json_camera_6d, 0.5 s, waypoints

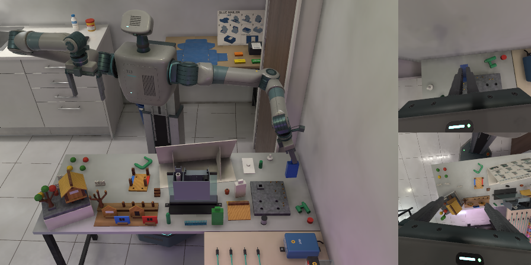R -498 -169 1658, 2 77 63, 96 15 -22, 128. L 480 138 1848, 40 70 59, 3 63 -78, 11. Base. Camera 1491, -2 -77 -63
{"right": {"position": [-0.498, -0.169, 1.658], "rotation": [0.262, -0.616, 0.742, 0.965, 0.149, -0.217], "gripper": 0.128}, "left": {"position": [0.480, 0.138, 1.848], "rotation": [0.917, -0.327, -0.228, 0.032, 0.629, -0.776], "gripper": 0.011}, "base": [0.000, 0.000, 0.000]}

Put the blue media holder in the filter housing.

{"right": {"position": [-0.498, -0.169, 1.658], "rotation": [0.262, -0.617, 0.742, 0.965, 0.148, -0.218], "gripper": 0.128}, "left": {"position": [0.331, 0.104, 1.692], "rotation": [0.774, 0.013, -0.633, -0.536, 0.544, -0.645], "gripper": 0.001}, "base": [0.000, 0.000, 0.000]}
